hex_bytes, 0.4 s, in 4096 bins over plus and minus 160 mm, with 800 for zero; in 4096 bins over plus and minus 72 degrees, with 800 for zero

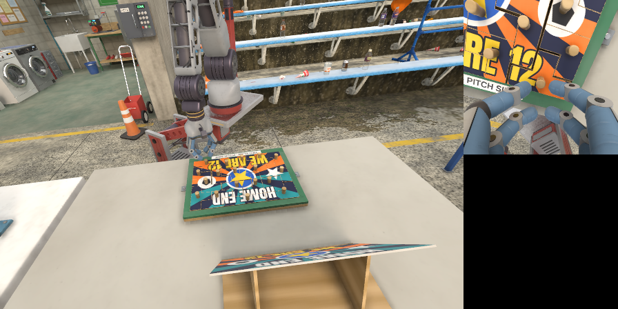R -147 468 636, 0 100 -1, -91 0 -40, 21, tips 18 -19 146, 18 18 146, -18 12 144, -18 -12 144. Base. Camera 1335, -5 61 79, 100 8 0

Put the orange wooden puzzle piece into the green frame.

A1676A6208017FE84F8D28007428098008B27FD8008DC80C80071980D800800800
